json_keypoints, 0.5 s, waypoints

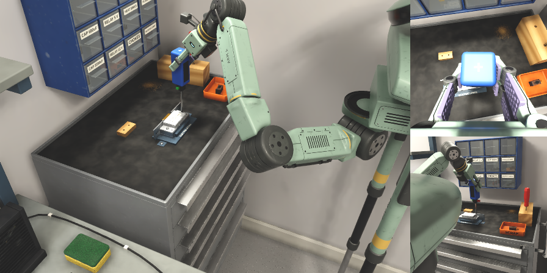R 768 7 215, 63 -16 -76, -25 -97 -1, 41. Base. Camera 347 948 734, 27 -74 -61, -94 -34 0
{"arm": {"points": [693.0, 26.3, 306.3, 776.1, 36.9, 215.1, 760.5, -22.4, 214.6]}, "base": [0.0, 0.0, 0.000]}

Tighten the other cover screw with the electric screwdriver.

{"arm": {"points": [696.3, 26.8, 299.9, 776.4, 31.9, 207.0, 762.7, -18.2, 206.9]}, "base": [0.0, 0.1, 0.000]}
